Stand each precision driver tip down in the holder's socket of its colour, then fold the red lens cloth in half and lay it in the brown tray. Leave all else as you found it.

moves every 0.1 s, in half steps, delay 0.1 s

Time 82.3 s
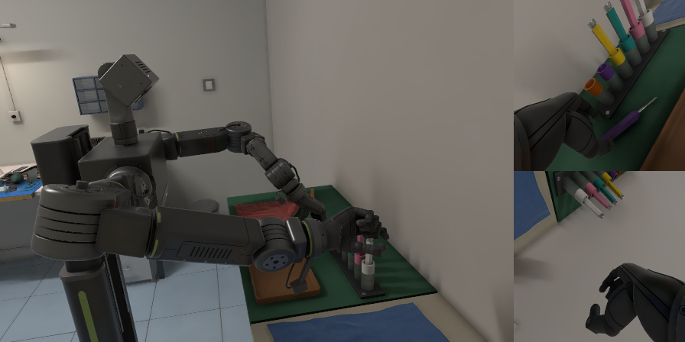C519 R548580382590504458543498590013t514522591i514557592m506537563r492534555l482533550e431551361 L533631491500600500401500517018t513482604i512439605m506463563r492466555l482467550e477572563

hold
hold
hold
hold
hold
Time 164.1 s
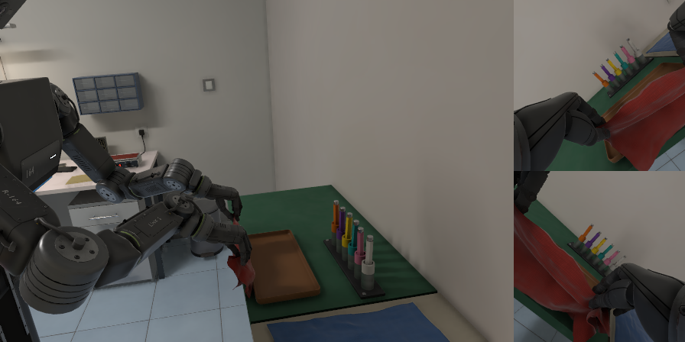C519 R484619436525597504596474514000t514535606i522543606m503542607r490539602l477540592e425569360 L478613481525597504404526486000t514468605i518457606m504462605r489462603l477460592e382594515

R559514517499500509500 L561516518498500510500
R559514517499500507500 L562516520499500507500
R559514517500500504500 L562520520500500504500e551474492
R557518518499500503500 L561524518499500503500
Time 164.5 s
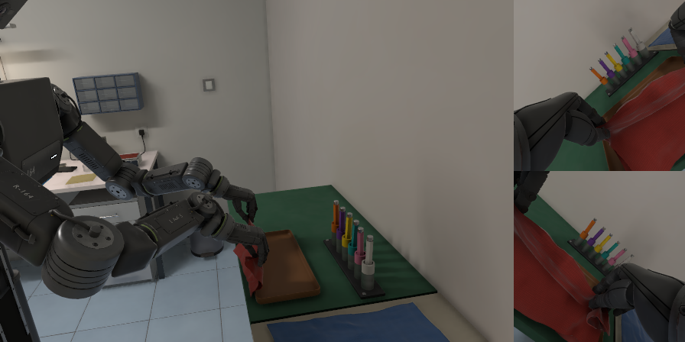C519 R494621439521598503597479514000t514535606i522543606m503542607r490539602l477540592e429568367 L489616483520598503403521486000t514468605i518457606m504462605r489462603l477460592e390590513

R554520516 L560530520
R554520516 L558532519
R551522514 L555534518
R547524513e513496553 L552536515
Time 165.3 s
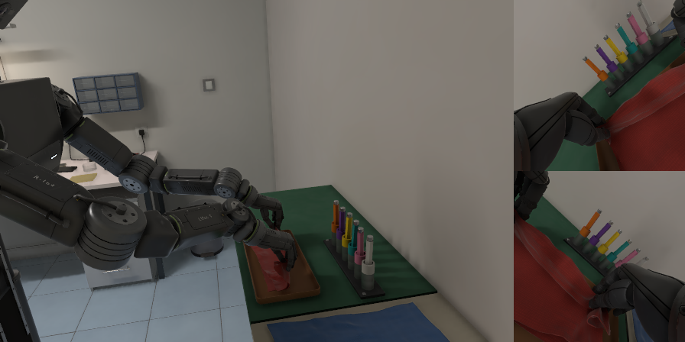C519 R510630444520598503597480514000t514535606i522543606m503542607r490539602l477540592e432567383 L506628489520598503403520486000t514468605i518457606m504462605r489462603l477460592e403583507

R525526507 L532534510
R522522506 L527530508
R515514505499500498500 L518520506
hold
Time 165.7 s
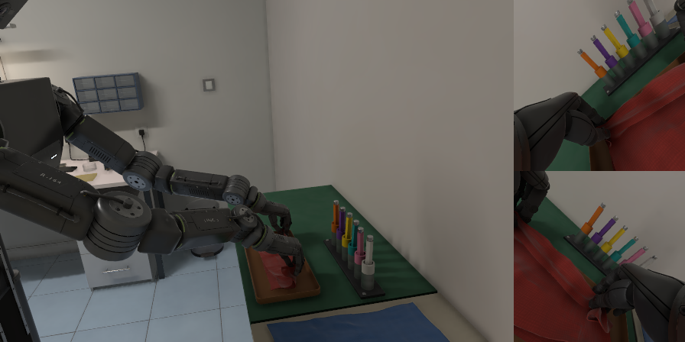C519 R514634445521598504597479514000t514535606i522543606m503542607r490539602l477540592e432568390 L512634490521598503403522486000t514468605i518457606m504462605r489462603l477460592e408580503

L501502502
hold
hold
hold
Rt500518494i495490496m500495497r499502500l499502500 L500496500t500486495i499508497m500501499r500497500l499498500
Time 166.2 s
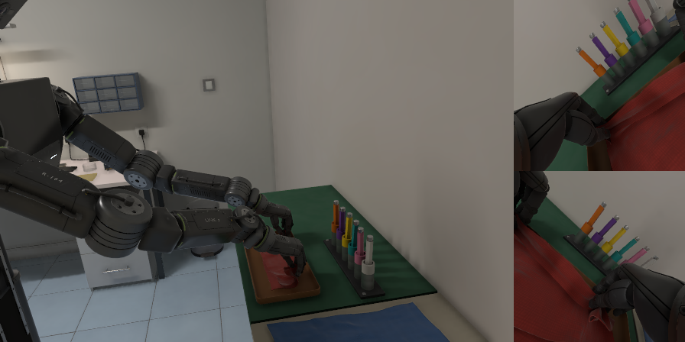C519 R514634445521598503597479514000t514535606i522544606m503542607r490539602l477540592e432568391 L512634490522598503403522486000t514468605i518457606m504462605r489462603l477460592e408579503

R499496498t499501499i496502500m499508499r499511501l497511502 Lt499500498i500495500m499488501r499487502l497488502
Rt499483499i498517500m500520499r499524501l498525501 L500494500t498516500i500481501m499477502r499474501l499475501
R499494498t499476499i499520500m501521499r500523500l500526500 Lt498521500i500477501m500469502r499473500l501474500
R498494501t499473498i498520499m501515499 L497492499t499521500i499478498m500480499r501484499
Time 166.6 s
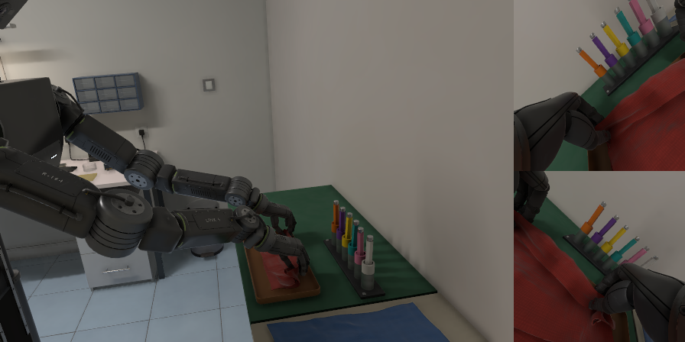C519 R514634445521598503597479514021t513524606i519556606m503558606r489558603l474561594e432568391 L512634490521598503403522486022t513479605i518445607m503443607r488440604l475439594e408579503

R498490501t499484498i498512499m500511499r501510499 L497490499t500511499m500488498r502491498l502492498
R498478501t500495499l502504499 L497478499i499495498m500497498r501497499l501496499
R495466498500500496500m500504500 L496468500501500497500t500501500i500499500m500499500
R489462494503500486500 L481464495503500486500
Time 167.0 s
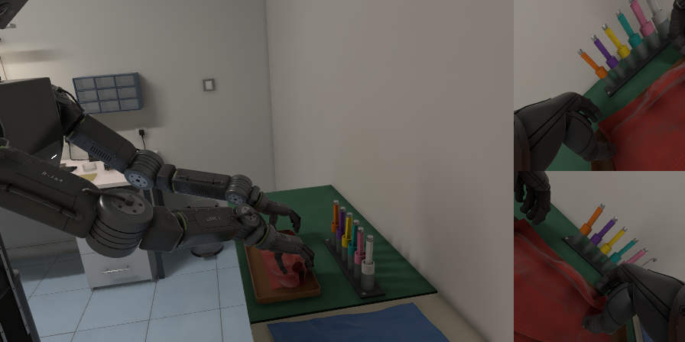C519 R514631445522598503597478514046t513510604i517568606m503568605r489568602l477570592e432567389 L513631490522598503403522486045t513490604i517432605m503431605r489432602l477430592e408579503

R479468487504500472500 L463468489505500474500
R473480483506500463500 L446480484506500463500
R470492484507500458500e472536458 L440492481506500456500
R476510488505500465500 L450510484504500464500
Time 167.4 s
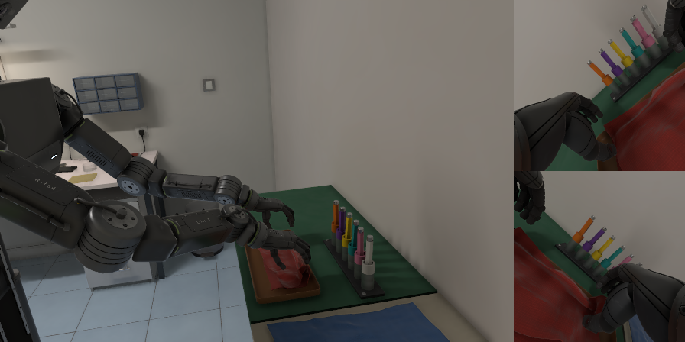C519 R512627443538592505591462513046t513510604i517568605m503568605r490568602l477570592e429571381 L506627488538592506409538487045t513490605i518432605m503432605r489432602l477430592e397588506

R482526494503500477500 L468526490
R490532496 L485532495502502488500
R491530499502500495500 L496530500
R485520500 L503520503
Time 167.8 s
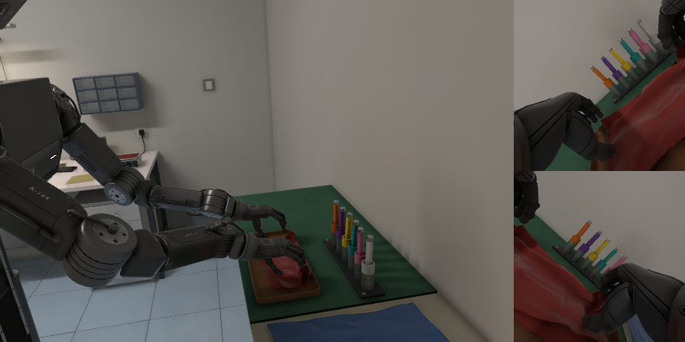C519 R510632442547588507587452512046t513510604i517568605m503568605r490568602l477570592e426575381 L503631487547588507413548488045t513490605i518432605m503432605r489432602l477430592e391592504

R478510500 L509510505
R474502500 L514500507
R475496502 L514496507
R480484499 L513482505
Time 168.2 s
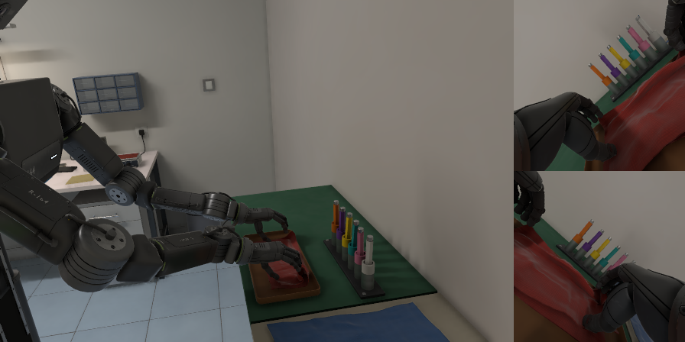C519 R507633443547588507587452512045t513510604i517568605m503568605r490568602l477570592e425577379 L505633488547588507413548488045t513490605i518432605m503432605r489432602l477430592e393591503

R486466497 L509466505
R491442489499496503500e514474460 L498440510499502503500e505488539
R493424473498492505500e520458438 L483422518500506504500e497484566
R494418440495482513500 L464416534499516513500
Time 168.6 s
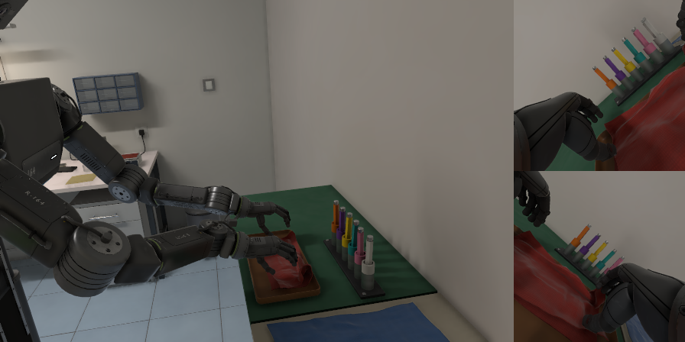C519 R505625441546588508587453514045t513510604i517568605m503568605r490568602l477570592e426574373 L506625490547588507413547489045t513490605i518432605m503432605r489432602l477430592e393590508

R496420411495474519500 L446420548499526520500
R496426396495468524500 L437428556500532526500
R494434396495468524500 L434436555500532526500
R495446414495474519500 L445450544498528522500
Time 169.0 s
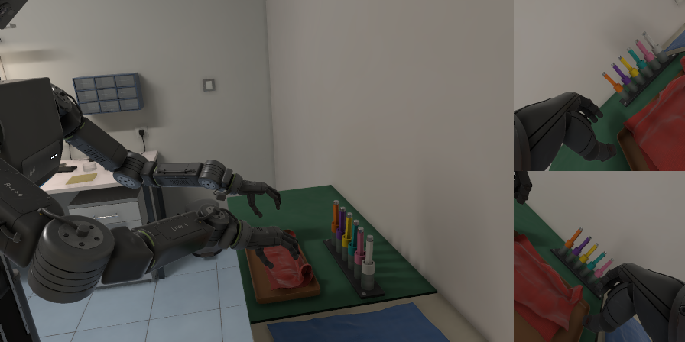C519 R504614426535593510589464529045t513510604i517568605m503568605r490568602l477570592e427561354 L497613498537593501407537502045t513490605i518432605m503432605r489432602l477430592e390583529

R496460437497482514500 L457462533498520516500
R497476462 L473478520
Re504474488 L488488512500506504500
R497494493499498503500
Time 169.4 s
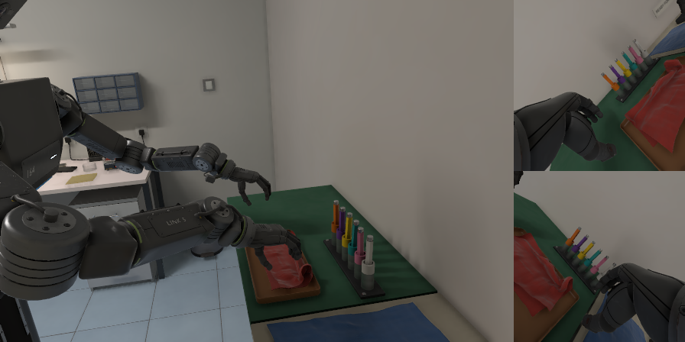C519 R504609419528595512588470536045t513510604i517568605m503568605r490568602l477570592e427553347 L492609502530595497405530510045t513490605i518432605m503432605r489432602l477430592e388578537

R498496496
hold
hold
hold
R503510512501504497500t500506500i500495500m500494500r500494500l500495500
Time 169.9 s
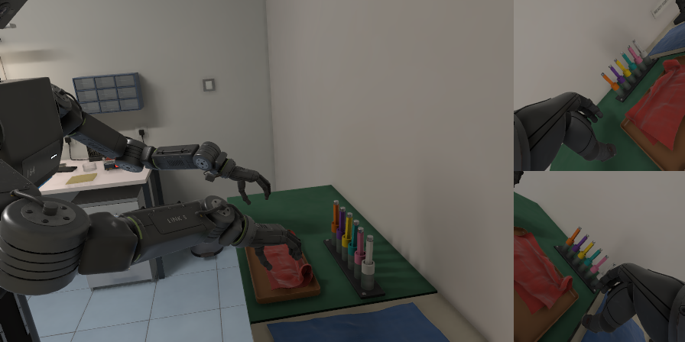C519 R504609418527595511588470537045t513510604i517568605m503568605r490568602l477570592e427552347 L492609502530595497405530510045t513490605i518432605m503432605r489432602l477430592e388577538

R508522525502508495500t500512500i500489500m500489500r500489500l500490500
R514538544502516490500t500512500i500488500m500488500r500488500l500489500
R520550559504520488500t500511500i500489500m500489500r500494500l500489500
R524560568505524485500t500503500m500495500r500494500l500496500
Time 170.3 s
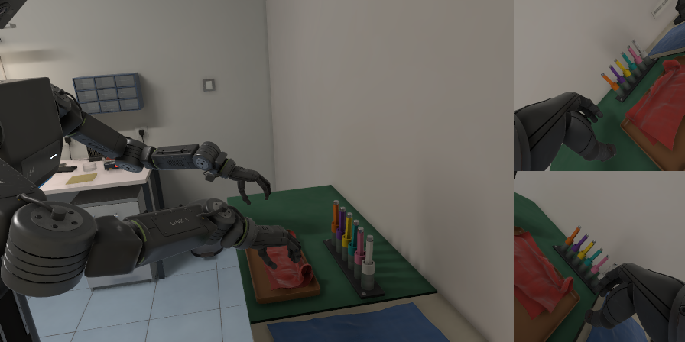C519 R506613422531595511589467532024t513521604i517558606m503558605r489557603l477560592e428558353 L492609502530595497405530510045t513490605i518432605m503432605r489432602l477430592e388577538

R525564572505526485500t500502500m500497500l500496500
R524568568505526485500t500499500
R521568561503522486500t500505499i500496499m500498499
R511562543502516488500t500502500i501500500m500499500
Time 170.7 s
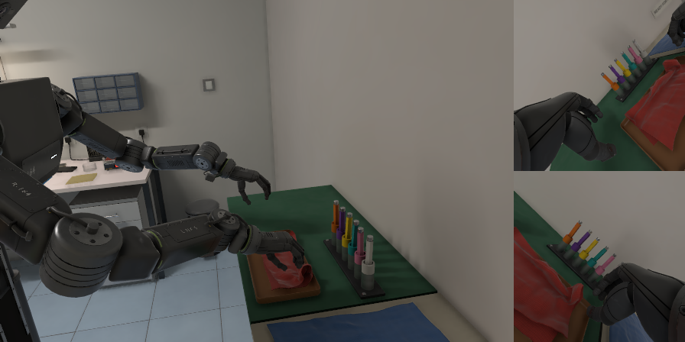C519 R511623433539592508590460518017t513524604i517553606m503553605r490553603l477555592e428570370 L492609502530595497405530510045t513490605i518432605m503432605r489432602l477430592e388577538

R504554524t500504499i500498499m500498499e494528565
R499546509t500500501i500502500m500500501
R497538503i500501500
R493526499m500501500
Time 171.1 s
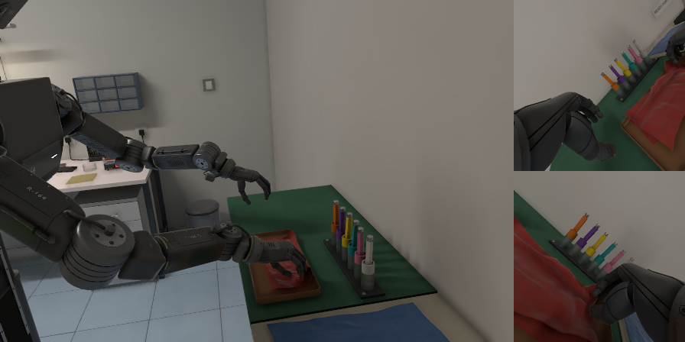C519 R512632438543590507589457513013t513527604i517552605m503552605r490553602l477555592e427574378 L492609502530595497405530510045t513490605i518432605m503432605r489432602l477430592e388577538

R487516499
R482508499500502500500
R478502498
R475500497
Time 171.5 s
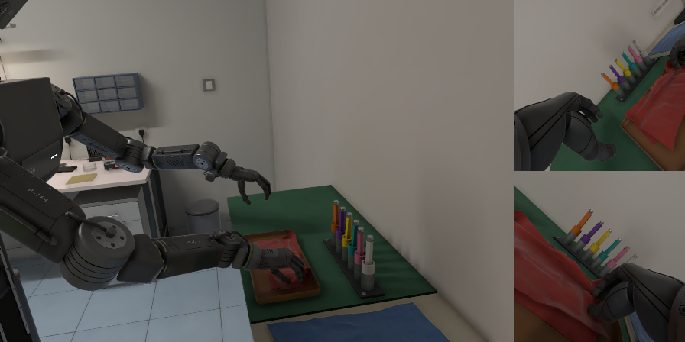C519 R510635438543590506589456513013t513527605i518552605m503553605r490553602l477555592e425575378 L492609502530595497405530510045t513490605i518432605m503432605r489432602l477430592e388577538

R475500497t499498500
R475500497
R476498499
R478490498t499497500
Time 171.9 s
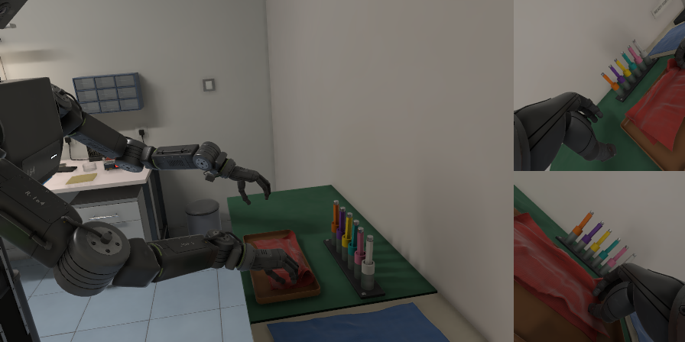C519 R507635438543590506589457513012t513528604i518552605m503553605r490553602l477555592e424577376 L492609502530595497405530510045t513490605i518432605m503432605r489432602l477430592e388577538

R480480498t500497500
R485456495500498500500
R490432487501496502500t501500500e514470455
R493412462499486507500t500501500e518446423
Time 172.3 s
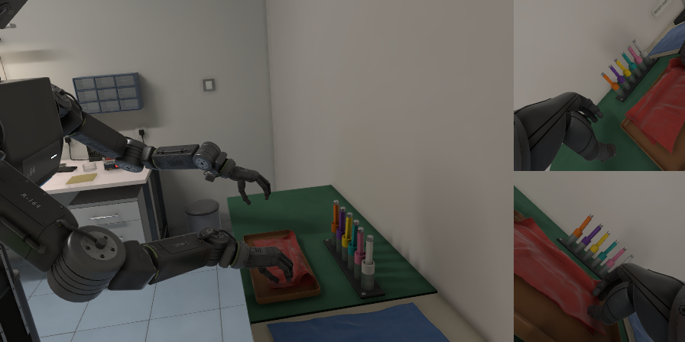C519 R504631437543590506589457513015t512525604i518552605m503553605r490553602l477555592e424575371 L492609502530595497405530510045t513490605i518432605m503432605r489432602l477430592e388577538

R491406432497476514500e517424394
R489408411495468519500e511408381
R488414408495466519500e503402386
R489430420496470517500
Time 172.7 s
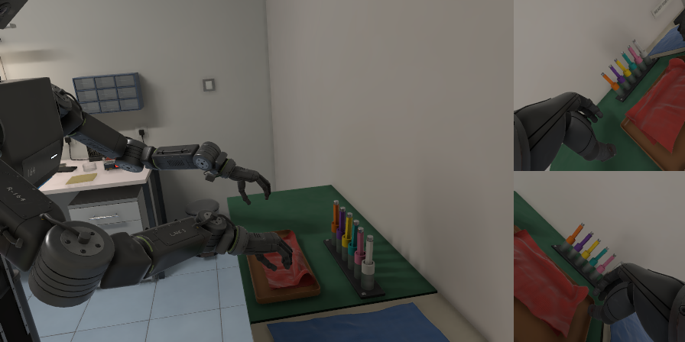C519 R503617427535593509590463525014t512526604i518552605m503553605r490553602l477555592e426562353 L492609502530595497405530510045t513490605i518432605m503432605r489432602l477430592e388577538

R491448441496478512500
R494468466
hold
hold
